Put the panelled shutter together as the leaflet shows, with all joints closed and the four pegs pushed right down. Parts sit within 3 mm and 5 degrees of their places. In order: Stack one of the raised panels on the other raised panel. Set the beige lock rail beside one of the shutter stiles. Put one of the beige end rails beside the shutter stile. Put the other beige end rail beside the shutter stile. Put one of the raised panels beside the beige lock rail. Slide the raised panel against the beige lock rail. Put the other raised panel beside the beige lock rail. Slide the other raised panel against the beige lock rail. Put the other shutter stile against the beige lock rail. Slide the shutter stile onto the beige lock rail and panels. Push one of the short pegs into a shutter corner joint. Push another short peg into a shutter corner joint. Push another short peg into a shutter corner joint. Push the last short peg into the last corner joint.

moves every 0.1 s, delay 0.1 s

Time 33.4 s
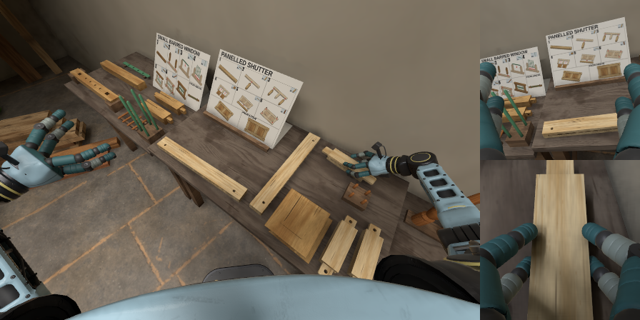C556 R618656350455573552576500565039t519472631i519528631m481531631r481469631e609587259 L413575319553507584581526447112t519566631i519434631m481434631r481566631e422611220

R499500499m500476493r500524494
Rm500475493
Rr500525493
Rt500495500i500505500m500479494r500521495
Rt500486499i500514500m500489497r500511497
Rt500487500m500491498r500509498
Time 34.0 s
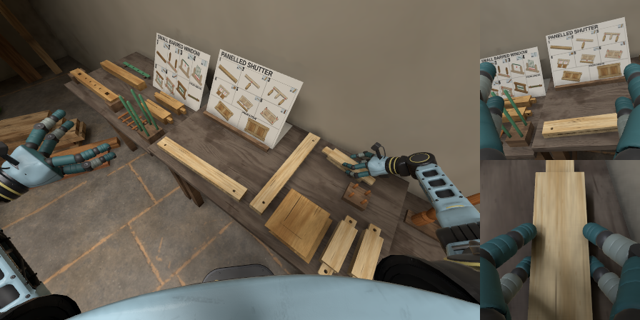C556 R617657350455573552576500565044t519470631i519530631m481531631r481469631e609587259 L413575319553507584581526447112t519566631i519434631m481434631r481566631e422611220

Ri500510500m500493498r500507498
Rm500494499r500505499
Rm500496499r500504499
Rm500498499r500502499
Rm500500499r500500499
Rm500501500r500499500
Rm500503500r500497500
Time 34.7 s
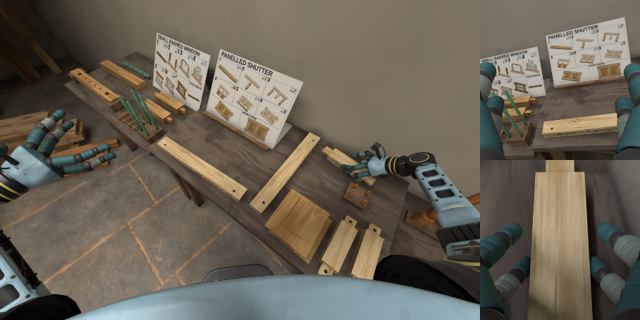C556 R617657350455573552576500565067t519459631i519542631m481533630r481467630e609587259 L413575319553507584581526447112t519566631i519434631m481434631r481566631e422611220

Rm500504500r500496500
Rm500505500r500495500
Rm500506501r500494501
hold
R500498499
